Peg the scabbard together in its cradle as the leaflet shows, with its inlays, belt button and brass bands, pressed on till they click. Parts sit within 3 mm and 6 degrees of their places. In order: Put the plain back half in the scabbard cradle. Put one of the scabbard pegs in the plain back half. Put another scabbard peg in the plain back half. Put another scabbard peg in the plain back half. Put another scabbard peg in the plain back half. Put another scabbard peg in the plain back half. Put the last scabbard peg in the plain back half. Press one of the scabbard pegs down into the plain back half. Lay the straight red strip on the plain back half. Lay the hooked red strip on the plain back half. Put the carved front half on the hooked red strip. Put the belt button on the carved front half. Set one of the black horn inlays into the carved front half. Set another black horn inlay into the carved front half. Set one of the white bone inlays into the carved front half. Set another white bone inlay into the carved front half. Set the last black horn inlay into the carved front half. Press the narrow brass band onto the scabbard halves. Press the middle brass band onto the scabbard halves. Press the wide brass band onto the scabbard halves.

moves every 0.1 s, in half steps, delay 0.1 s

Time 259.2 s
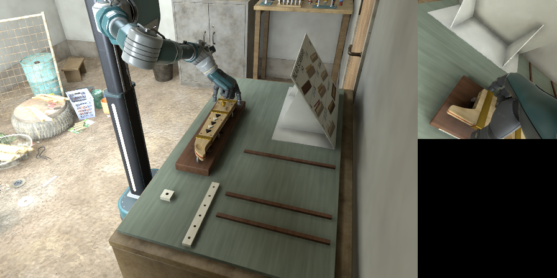C536 R513659527501600502593500464059t514496624i515597625m506543569r490541560l478540553e450581468

R499486503
R496470502r500499503l501499504
R490452497m500500501r500500502l500500502
R484438492l500500501e471458486
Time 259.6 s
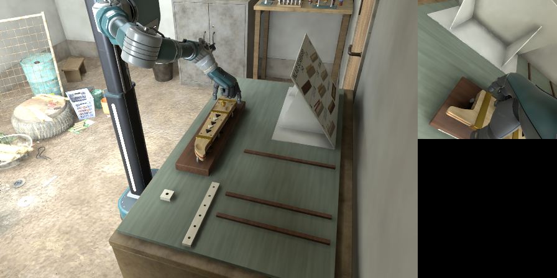C536 R512655527501600502593500464058t515497624i515596625m506543574r490540565l479539559e448578467

R476424488r500500501
R471416486
R467412483
R469414482
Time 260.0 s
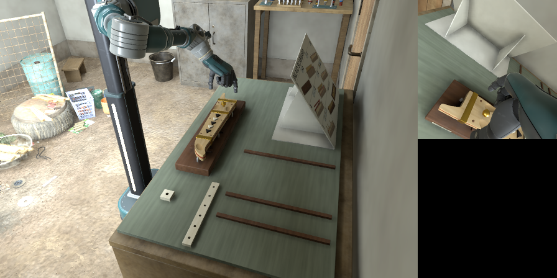C536 R507639524501600503593500464058t515497624i515596625m506543574r490540566l479539559e439569464

R472430485e448466489
R478448489
R487472495
hold
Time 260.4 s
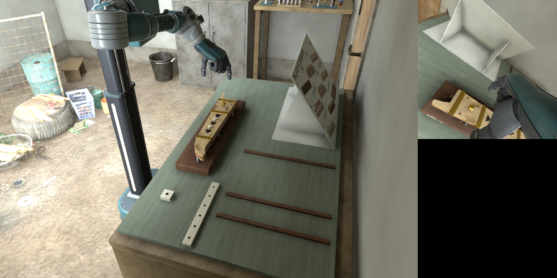C536 R502626521501600503593500464058t515497624i515596625m506543574r490540566l479539559e430564462

hold
hold
hold
hold
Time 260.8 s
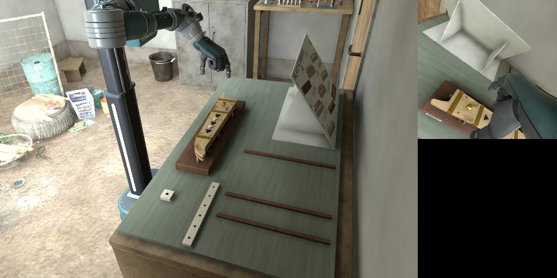C536 R502626521501600503593500464058t515497624i515596625m506543574r490540566l479539559e430564462

hold
hold
hold
hold
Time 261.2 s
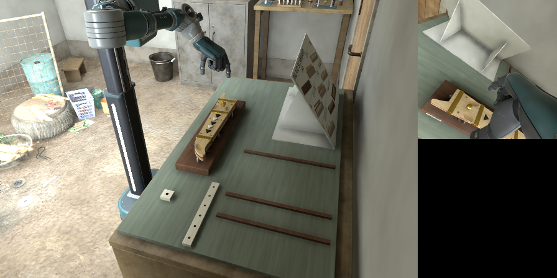C536 R502626521501600503593500464058t515497624i515596625m506543574r490540566l479539559e430564462

hold
hold
hold
hold
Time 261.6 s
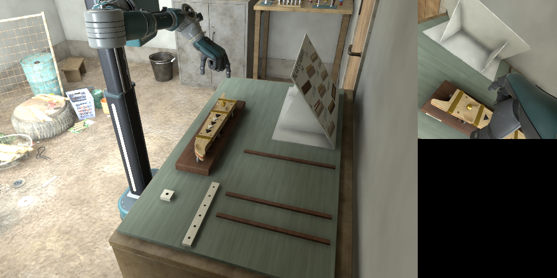C536 R502626521501600503593500464058t515497624i515596625m506543574r490540566l479539559e430564462

done
